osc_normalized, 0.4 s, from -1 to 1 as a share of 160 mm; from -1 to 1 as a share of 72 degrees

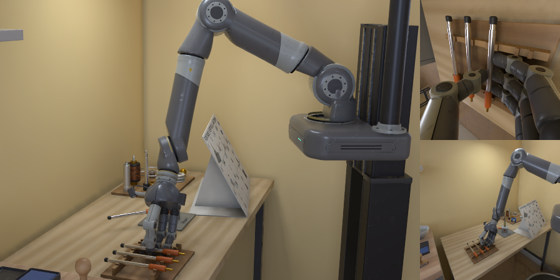R 575 191 40, 20 52 -83, -29 -78 -56, 4, tips 0 -15 176, 30 12 178, 0 12 178, -30 13 178. Base. Camera 544 1617 656, -8 -97 -22, -100 8 2

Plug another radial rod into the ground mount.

[-0.007, -0.008, 0.129, -0.004, -0.006, 0.015, 1.00, 0.000, 0.000, 0.000, 0.000, 0.000, 0.000, 0.000, 0.000, 0.000, 0.000, 0.000, 0.000, 0.000, 0.000, 0.000]
